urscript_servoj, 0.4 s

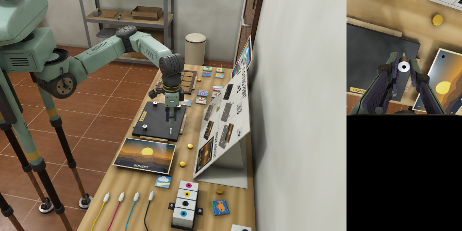R joints -46 100 81 113 77 94 113, 662 -94 92, 0 0 -100, -3 -100 0, 18. Torso joints 617. Base. Camera 589 -902 757, 8 78 -62, 100 -9 1
servoj([-0.7974, 1.7484, 1.4171, 1.9723, 1.3478, 1.6363, 1.9742])
rq_move(217)
set_torso([0.617])
set_base([0.000, 0.000, 0.0000])

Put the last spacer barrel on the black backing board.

servoj([-0.7989, 1.7184, 1.4617, 1.9931, 1.3926, 1.6036, 1.9651])
rq_move(230)
set_base([0.000, 0.000, 0.0001])
